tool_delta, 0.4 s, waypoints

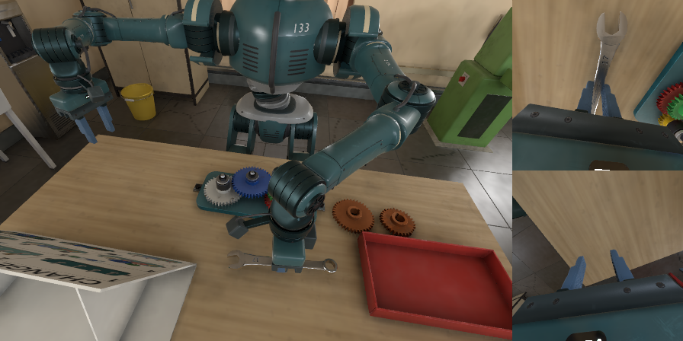R -387 382 525, 0 100 1, -40 1 -92, 46. L 62 457 224, 0 100 0, 8 0 100, 17. Base. Camera 502, 2 69 72, 100 -3 0

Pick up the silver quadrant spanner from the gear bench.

R500500500 L503515454499501463483 B500500500
